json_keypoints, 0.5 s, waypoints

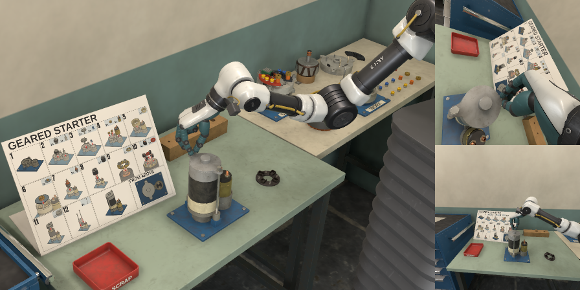R 550 -400 205, 0 0 -100, 92 -39 0, 1, tips 13 39 124, 25 53 126, 6 56 125, -10 43 56, -22 42 51. Base. Camera 1197 760 1107, -44 -71 -56, -86 50 5
{"arm": {"points": [550.0, -400.1, 325.2, 540.5, -395.9, 205.3, 559.4, -404.0, 205.2], "thumb": [12.5, 39.0, 123.8], "index": [24.7, 53.0, 125.8], "middle": [5.6, 56.1, 125.1], "ring": [-9.9, 42.9, 55.8], "little": [-21.9, 41.8, 51.0]}, "base": [0.0, 0.0, 0.000]}

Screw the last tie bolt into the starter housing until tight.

{"arm": {"points": [549.9, -400.6, 325.3, 531.9, -392.6, 205.4, 567.5, -407.9, 205.3], "thumb": [13.5, 31.0, 123.9], "index": [24.4, 65.5, 124.8], "middle": [5.5, 64.5, 125.4], "ring": [-9.9, 40.3, 60.5], "little": [-21.9, 41.3, 54.6]}, "base": [-0.1, -0.1, 0.000]}
